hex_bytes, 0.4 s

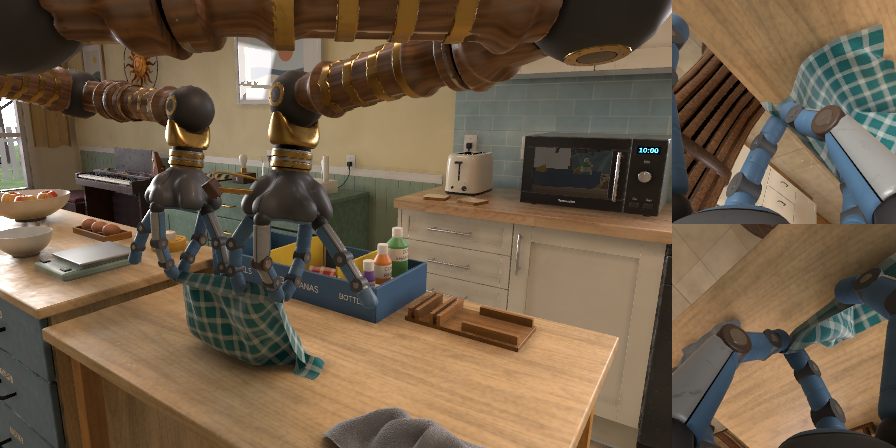R -85 261 684, -10 98 -14, 48 17 86, 0, tips 0 -6 176, 75 0 179, 0 13 178, -146 0 158. L -285 274 836, -11 98 -14, 48 18 86, 0, tips 0 8 180, 115 0 177, -1 -11 180, -116 0 177. Base. Camera 437, 0 23 97, 100 0 0

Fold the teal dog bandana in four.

81F71490B86680E800FFF800800800800800800800800800800800800820714906870807800FF6800800800800800800800800800800800800800800800
